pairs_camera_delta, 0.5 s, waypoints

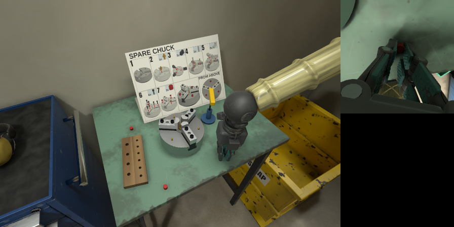R 196 143 637, 3 69 72, 100 1 -5, 13. Camera 582, -4 -70 -71

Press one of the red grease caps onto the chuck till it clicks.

position x=-10 y=-39 z=-34 rotation rx=-0.1 ry=-2.5 rz=-2.3 grip=-13
